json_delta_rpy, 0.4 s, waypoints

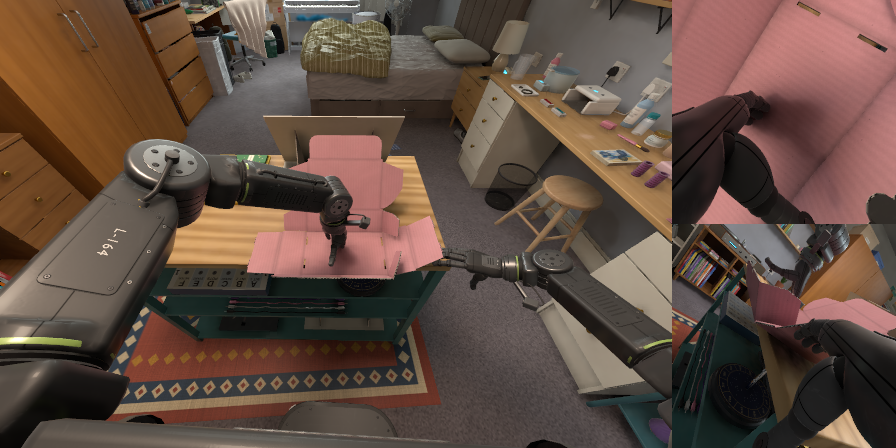R 463 -291 820, 15 45 -88, 26 84 47, 81, tips 13 -27 93, 18 105 94, 3 106 95, -11 106 92, -24 100 76. L 488 20 844, -57 11 -81, -80 15 58, 81, tips 13 31 89, 17 -110 89, 3 -111 91, -11 -111 88, -26 -105 70. Base. Camera 127 1 1401, 65 3 -76, 5 -100 0

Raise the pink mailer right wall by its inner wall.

{"right": {"position": {"x": 32.9, "y": 40.4, "z": 51.3}, "rotation": {"roll": 0.1, "pitch": 0.5, "yaw": 8.5}, "thumb": {"thumb_x": 0.0, "thumb_y": 10.4, "thumb_z": 6.9}, "index": {"index_x": 0.0, "index_y": -18.3, "index_z": 11.4}, "middle": {"middle_x": 0.1, "middle_y": -20.5, "middle_z": 10.5}, "ring": {"ring_x": 0.0, "ring_y": -19.6, "ring_z": 10.4}, "little": {"little_x": 0.8, "little_y": -17.0, "little_z": 11.9}}, "left": {"position": {"x": -4.0, "y": 2.3, "z": -9.0}, "rotation": {"roll": 0.4, "pitch": 3.1, "yaw": 0.0}, "thumb": {"thumb_x": -0.1, "thumb_y": 0.0, "thumb_z": 0.0}, "index": {"index_x": -0.1, "index_y": -0.6, "index_z": 0.0}, "middle": {"middle_x": 0.1, "middle_y": -5.4, "middle_z": -0.7}, "ring": {"ring_x": 0.1, "ring_y": 0.0, "ring_z": 0.0}, "little": {"little_x": 0.4, "little_y": 0.0, "little_z": 0.3}}, "base": {"forward": 0.0, "left": -0.1, "turn_left": 0.0}}
